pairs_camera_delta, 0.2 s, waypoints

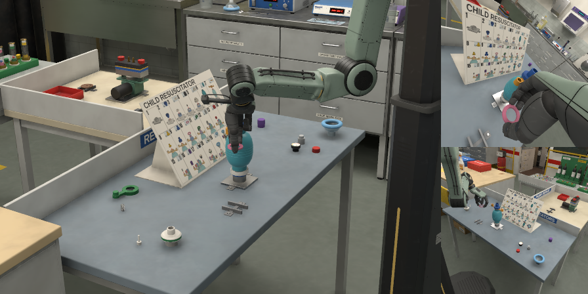R 44 -12 2071, 2 92 38, 5 -38 92, 39, tips 20 26 148, 30 84 150, 8 84 150, -13 50 70. Base. Camera 994, -2 -92 -39

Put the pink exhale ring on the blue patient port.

position x=+5 y=-86 z=+32 rotation rx=+0.2 ry=-18.3 rz=-7.9 grip=-15 thumb thumb_x=-1 thumb_y=+8 thumb_z=-1 index index_x=+0 index_y=-3 index_z=-1 middle middle_x=+0 middle_y=-3 middle_z=-1 ring ring_x=+0 ring_y=+1 ring_z=-1 | base forward=+0 left=+0 turn_left=+0.0
